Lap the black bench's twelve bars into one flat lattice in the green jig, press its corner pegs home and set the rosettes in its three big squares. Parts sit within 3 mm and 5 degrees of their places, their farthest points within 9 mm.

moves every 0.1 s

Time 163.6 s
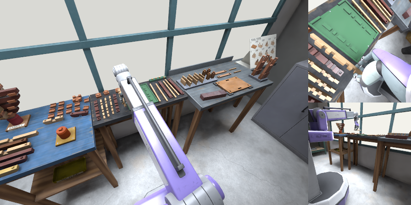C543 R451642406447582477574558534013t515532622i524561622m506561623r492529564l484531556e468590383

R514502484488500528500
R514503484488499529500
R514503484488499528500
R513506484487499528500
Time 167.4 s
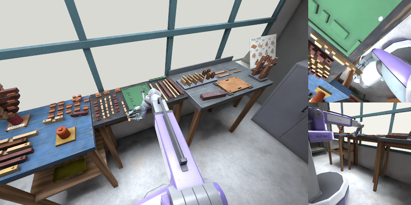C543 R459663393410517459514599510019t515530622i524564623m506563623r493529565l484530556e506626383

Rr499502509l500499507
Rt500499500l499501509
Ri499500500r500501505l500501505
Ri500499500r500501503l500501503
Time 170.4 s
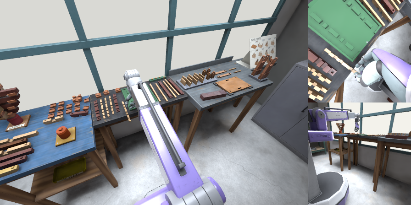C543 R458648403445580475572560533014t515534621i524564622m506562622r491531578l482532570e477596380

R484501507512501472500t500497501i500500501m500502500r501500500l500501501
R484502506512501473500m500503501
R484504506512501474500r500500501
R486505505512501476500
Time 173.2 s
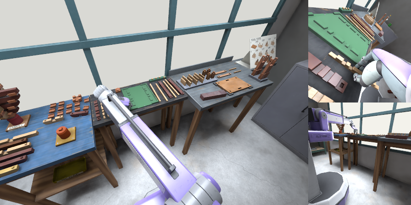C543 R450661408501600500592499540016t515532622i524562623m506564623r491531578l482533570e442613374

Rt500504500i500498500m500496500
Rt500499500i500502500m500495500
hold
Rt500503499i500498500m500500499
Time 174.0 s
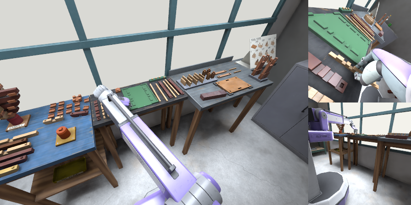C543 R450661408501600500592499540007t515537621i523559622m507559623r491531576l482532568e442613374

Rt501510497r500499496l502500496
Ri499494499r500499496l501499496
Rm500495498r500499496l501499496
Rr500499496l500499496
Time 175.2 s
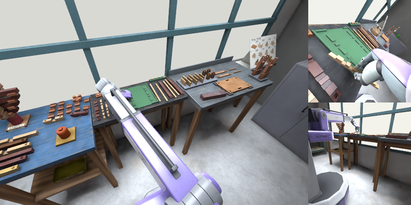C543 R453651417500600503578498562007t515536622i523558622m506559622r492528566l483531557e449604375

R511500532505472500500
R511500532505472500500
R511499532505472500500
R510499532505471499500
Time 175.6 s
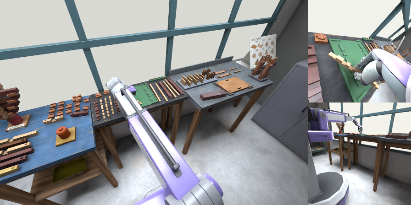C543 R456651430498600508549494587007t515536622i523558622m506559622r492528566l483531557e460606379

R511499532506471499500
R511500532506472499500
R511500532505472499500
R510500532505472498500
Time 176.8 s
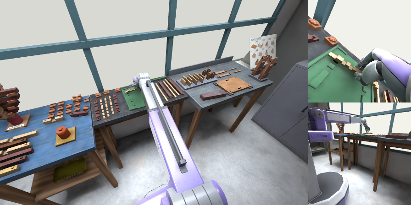C543 R470652463494598521459478588007t515536622i523558622m506559622r492528566l483531557e495610405

hold
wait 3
R500499499500499500500
hold
hold
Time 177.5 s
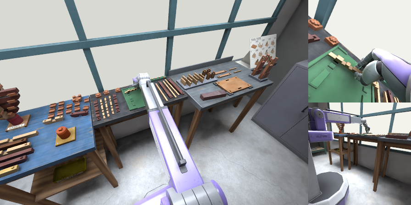C543 R469652463494598521458478588007t515536622i523558622m506559622r492528566l483531557e495610405

hold
R500502498499501501500
R500505497498502502500
R500507498
R500507499
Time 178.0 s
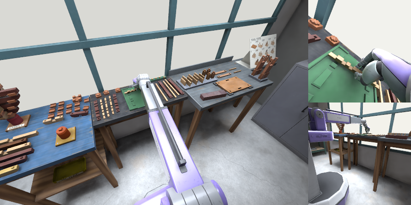C543 R469654462493598519460479589007t515536622i523558622m506559622r492528566l483531557e495612405

R499505499499500501500
R498502498499500502500
R499501498499500503500
R501501499499500503500
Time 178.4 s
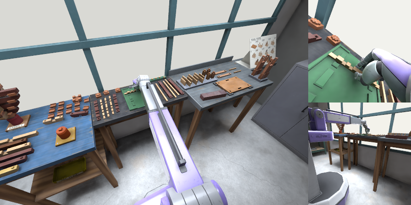C543 R469656462490598518461479590007t515537622i523558622m506559622r492528566l483531557e495613405

R501501497499500501500
R502500496498500499500
R501500498493500497500
R500500501489500495500
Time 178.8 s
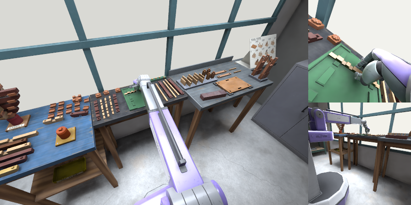C543 R469656461491599514461484590007t515537622i523558622m506559622r492528566l483531557e495612406

R499500503488500494500
R499500503489500495500
R500500502492500497500
hold
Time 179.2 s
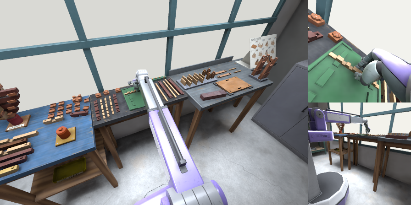C543 R469657462497600500460498592007t515537622i523558622m506559622r492528566l483531557e492609414

hold
hold
Rt501506498i500498499m500498499
Rt499500500i500499500m500499500r500500501
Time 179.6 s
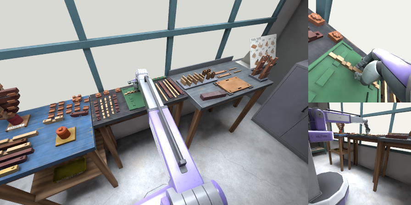C543 R469657462498600499460500592007t515537622i523559622m506559622r492528566l483531557e492608415

Rt500499500i500501500m500501500r500499500
Rr500500499
Rt500499500i500501501m500501500r500500499
Rm500502500
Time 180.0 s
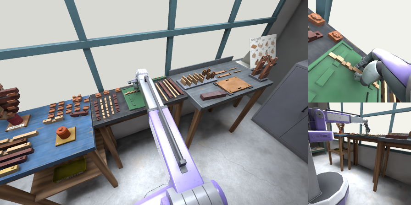C543 R469657462498600499460500592010t515535622i524560622m506560623r492528566l483531557e492608415

Rt500495500i500506501m500505500r500500501
Rm500505500r500502505l500499504
Rm500503500r500501506l499501508
Rl499501507
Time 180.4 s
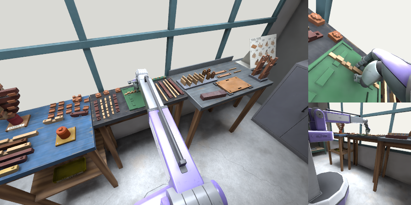C543 R469657462498600499460500592020t515530622i524565623m506565623r492529570l483530561e492608415

Rr499500505l500501504
Rr499501503l500501506
Rr500501503l500501506
Rr500501502
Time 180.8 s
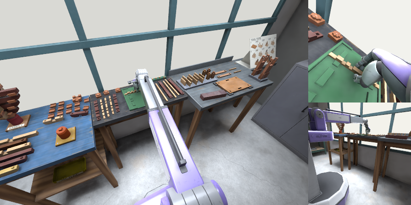C543 R469657462498600499460500592021t515530622i524566623m506565623r491530576l482531568e492608415

Rr500501502
Rl500501502
Rr500501501
R500497499
R500489499
R499481499500501500500
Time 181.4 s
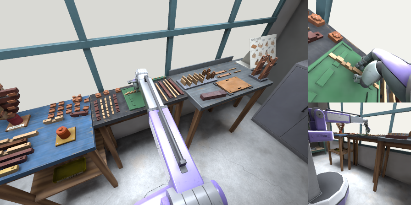C543 R469656462498600499460500592021t515530622i524566623m506565623r492531578l482532570e492607415

R494479494500509500500
R487482487500518499500t500499500i500501500m500501500
R482489482500524499500t500496500i500504500m500504500
R479495481500527499500
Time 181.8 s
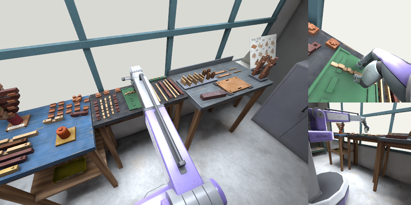C543 R464649458498600499480501598023t514529622i524567623m506567623r492531579l482532570e483601409

R479499480500528499500
R478499480500529499500
R479499480500529499500
R478499481500529499500
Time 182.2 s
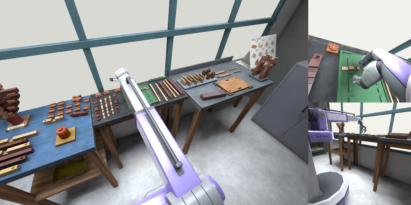C543 R455649450499600499521501598028t514526622i524570623m506569623r492531579l482532570e466601400

R478499481500529500500
R478500480500529500500
R479500480500528499500
R478500480499529499500
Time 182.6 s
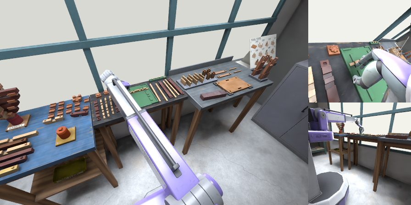C543 R446649442500600501558500582028t514526622i524570623m506569623r492531579l482532570e448601397

R478499480499529500500
R479499481500528500500
R480501482500527500500
R482503483499525500500
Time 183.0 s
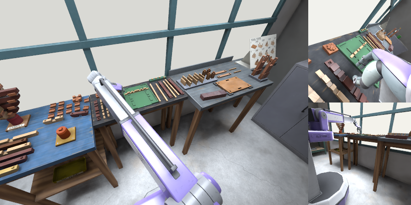C543 R437649435500600502585499553028t514526622i524570623m506569623r492531579l482532570e432602397

R487507487499518500500
R492509491499512500500
R497506496499506500500
R500502499
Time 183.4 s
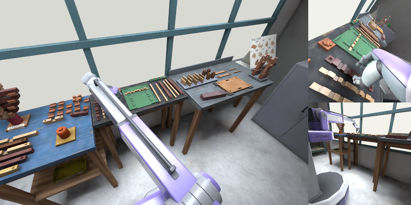C543 R433652431501600501594499535028t514526622i524570623m506569623r492531579l482532570e425604398

hold
hold
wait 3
R502498500
hold
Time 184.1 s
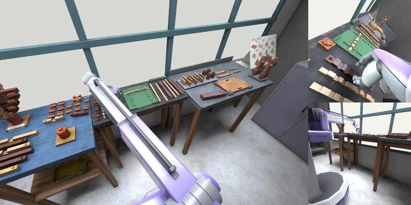C543 R433652431501600500594499535028t514526622i524570623m506569623r492531579l482532570e425604398

hold
hold
R501503500
R500508500
R500512500
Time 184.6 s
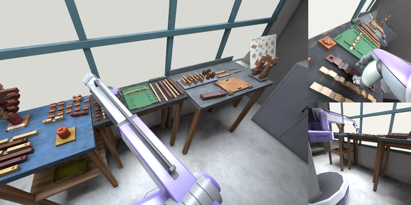C543 R433654431501600500594499535028t514526622i524570623m506569623r492531579l482532570e425606399

R500514499499500501500
R502513500
R504510501
R504505501
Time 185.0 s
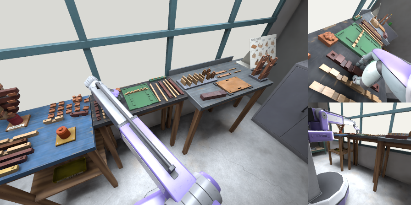C543 R433660431500600499594500535028t514526622i524570623m506569623r492531579l482532570e425610399

hold
hold
Rt501505500i500493499m500497500
Rt501506500i500491499m500496500
Rt501506500m500496500
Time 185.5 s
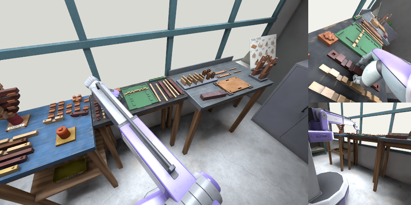C543 R434660431500600499594500535024t515528622i524566623m506568623r492531579l482532570e426611399

Rt500501500i500499500m500496500
Ri500501500m500496500
Rm500495500
Rt501507498i499497499m500499499r500500499
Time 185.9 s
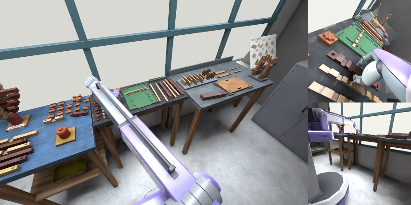C543 R434660431500600499594500535021t515528623i524565623m506564623r492531579l482532570e426611399

Rt501512496i499495499m500498498r500499496l501499497
Rt501515495i499493499m500496498l502499496
Rr500499496
Rt501512497m500494498r500499496l502499496
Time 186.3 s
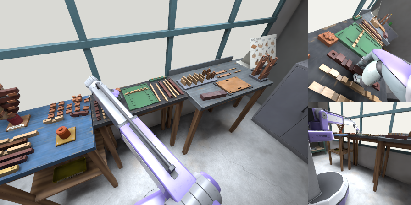C543 R434660431500600500594500535018t515531622i524564623m507565623r492531575l483531567e426611399

Rr500499496l501499496
Rr500499496l501499496
Rt502513496r500499496l501499496
Rr500499496l501500497
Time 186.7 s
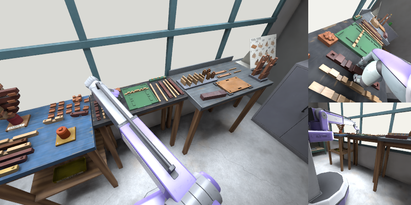C543 R434660431500600500594500535018t514530622i524563623m507564623r492529571l484530562e426611399

R501497499r500499496l501500497
R501486499r500499496
R502475501501499500500r500499496l500500498
R507471508501492500500
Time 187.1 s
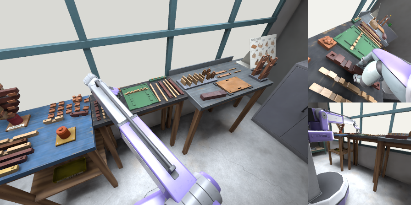C543 R434654432500600500593500537018t514530622i524563623m507564623r492528567l484530558e426606399

R513475516502483500500
R517484522502476500500r500500497l500501499
R519493525503473500500
R520497527503471500500
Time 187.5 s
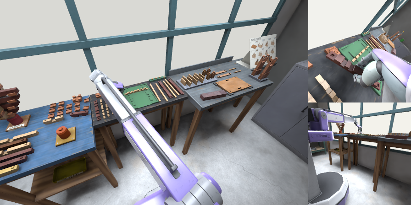C543 R439649440500600502579499561018t514530622i524563623m507564623r492528565l483531556e435601399

R520498527503471500500
R521499527504472499500
R521499527504472499500
R520499526504471499500
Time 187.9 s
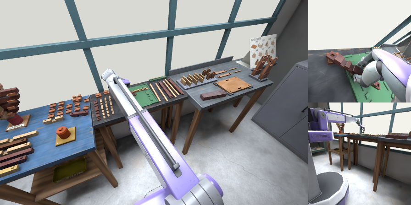C543 R448648453500600506544495590018t514530622i524563623m507564623r492528564l483531556e451602401

R520499527504471499500
R520499527504471499500
R520499527503472499500
R521499527503472498500
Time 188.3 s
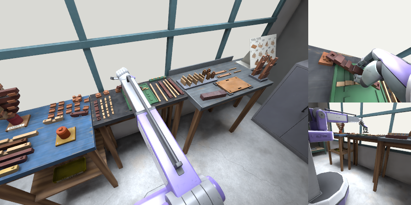C543 R454648463499600509510491599018t514530622i524563623m507564623r492528564l483531556e467603408

R520500527503472498500
R519501525504473498500t503513496m499494498r499501498
R517503523504476498500
R513507517503482499500
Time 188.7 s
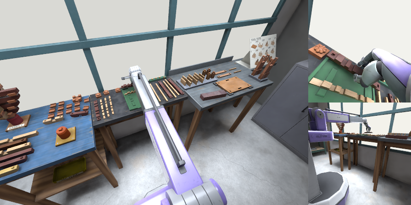C543 R462650474498599513470487594018t515530622i524563623m506564623r492528564l483531556e482605417

R509510510501488499500
R505507504501494500500
hold
hold
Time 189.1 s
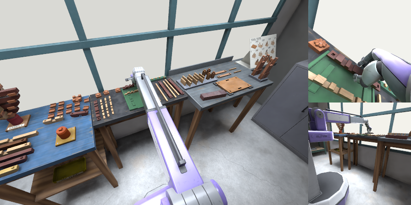C543 R464652476498599514462486591018t515530622i524563623m506564622r492528564l483531556e487608421

hold
R501499500
hold
R500503500499498501500
R500506499498496502500
R500508499498497502500
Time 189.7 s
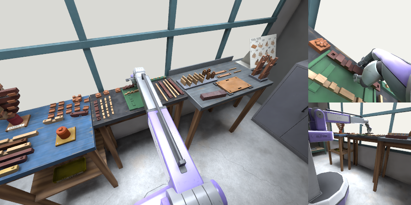C543 R463653476497599513461486591018t515530622i524563623m506564622r492528564l483531556e488609422

R501507499
R499504499499500501500
R499501499499500502500
R499501498499500502500
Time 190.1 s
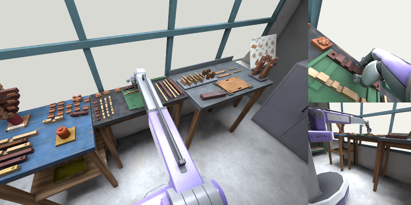C543 R463656476494599511459487590018t515530622i524563623m506564622r492528564l483531556e488611423

R501501498499500502500
R501500497
R502500497
R501501498497500499500
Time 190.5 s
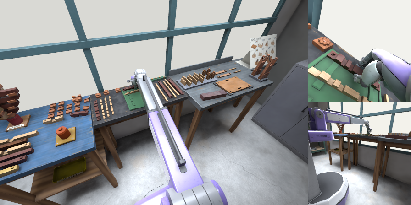C543 R463657475492599510460487591018t515531622i524563623m506564623r492528564l483531556e489612422

R500501500493500497500t501512496m500495498
R500501501492500497500
R500500502493500497500
R501500501495500498500
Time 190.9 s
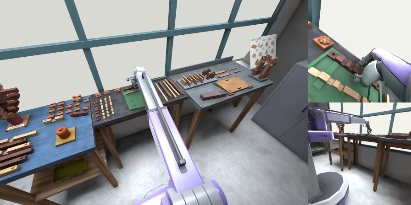C543 R463658476496600501459497591018t515531622i524564623m506564623r492528564l483531556e487610427

hold
hold
hold
Rt501506498i500497499m500497499r500500499
Rt499500500i500499500m499500500r500500501l499500500
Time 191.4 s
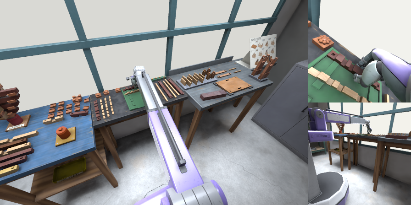C543 R463658476497600499459500591018t515531622i524564623m506564623r492528564l483531556e487609428

Rt500499500i500501500m500501500r499500500l499500500
Rt500499500r500500499l501500500
Rt500499500i500501500m500501500r500500499l501500500
Rt500499500m500501500
Rt500496500i500505500m500505500r500500501l500500501
Rt500495500i500507500m500505500r500500505l500500506
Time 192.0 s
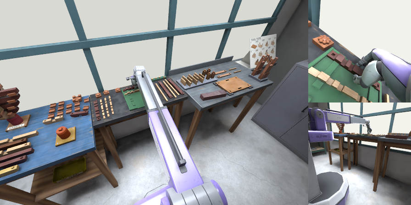C543 R463658476497600499459500591024t515528622i524567623m506567623r492528564l483531556e487609428

Rr500501509l500500510
Ri500501499m500501500r500501507l500500506
Rl500501508
Rr500501503l500501506
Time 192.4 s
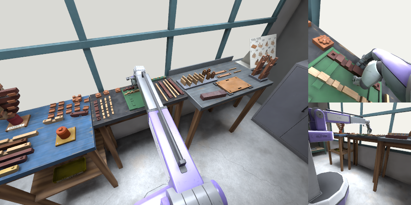C543 R463658476497600499459500591032t515524622i524571623m506571623r492529573l482531565e487609428

Rr500501503
Rr499501503
Rr499501502l500501502
Rr499501502l500501502
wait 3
R500499499
hold
